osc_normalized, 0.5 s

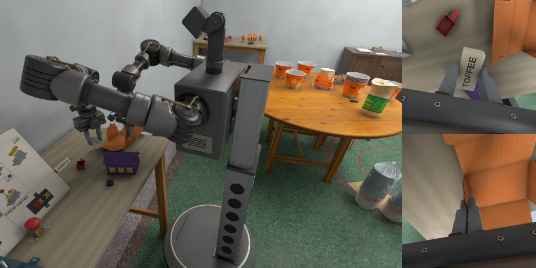R 471 2 59, 0 0 -100, 99 -10 0, 0. L 506 193 137, 0 0 -100, -38 -92 0, 33. Base. Camera -178 820 712, 26 -80 -54, -94 -33 4

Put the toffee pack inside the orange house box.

[0.023, 0.092, -0.003, -0.003, 0.002, -0.424, 1.00, 0.000, 0.000, 0.000, 0.000, 0.000, 0.000, 0.44, 0.000, 0.000, 0.000]
